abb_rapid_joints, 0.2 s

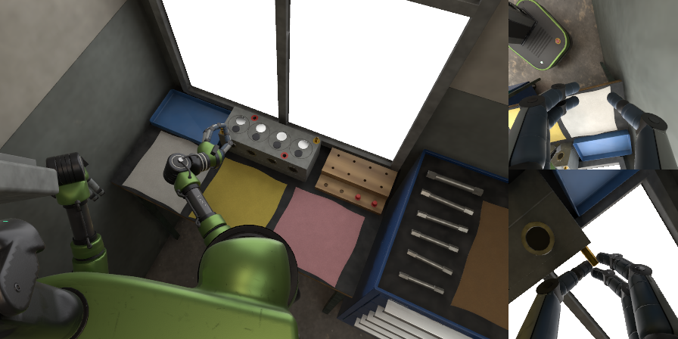R joints -29 15 78 -61 -89 15, 679 -119 136, 92 -34 -19, 39 76 52, 0, tips 0 -9 145, 12 13 147, -12 3 145. L joints 0 4 131 -25 -102 -153, 468 269 214, 0 0 -100, 76 64 0, 40, tips 0 29 146, 12 -28 147, -12 -28 147. Torso joints 648. Base. Camera -28 -263 1247, 44 4 -90, -6 -100 -7
T_ROB_R: MoveAbsJ [-28.9,15.2,77.6,-61.1,-89.4,14.7], vmax, fine, tool0;
T_ROB_R: g_MoveTo 0.1;
T_ROB_R: Set_thumb [0.0,-9.3,145.1];
T_ROB_R: Set_index [11.5,13.1,147.0];
T_ROB_R: Set_middle [-11.5,2.7,144.9];
T_ROB_L: MoveAbsJ [0.4,4.3,131.5,-24.8,-101.7,-152.8], vmax, fine, tool0;
T_ROB_L: g_MoveTo 40.0;
T_ROB_L: Set_thumb [0.0,29.1,145.6];
T_ROB_L: Set_index [11.5,-28.0,146.6];
T_ROB_L: Set_middle [-11.5,-28.0,146.6];
Set_torso [648.3];
Set_base [0.0,0.0,0.0];

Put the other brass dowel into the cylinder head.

T_ROB_R: MoveAbsJ [-28.8,15.3,77.0,-61.1,-89.1,15.1], vmax, fine, tool0;
T_ROB_R: g_MoveTo 0.0;
T_ROB_R: Set_thumb [0.0,-5.3,143.5];
T_ROB_R: Set_index [11.5,7.0,145.0];
T_ROB_R: Set_middle [-11.5,2.0,144.6];
T_ROB_L: g_MoveTo 39.8;
T_ROB_L: Set_thumb [0.0,28.9,145.9];
T_ROB_L: Set_index [11.5,-27.8,146.9];
T_ROB_L: Set_middle [-11.5,-27.8,146.9];
Set_base [-0.1,-0.2,0.0];
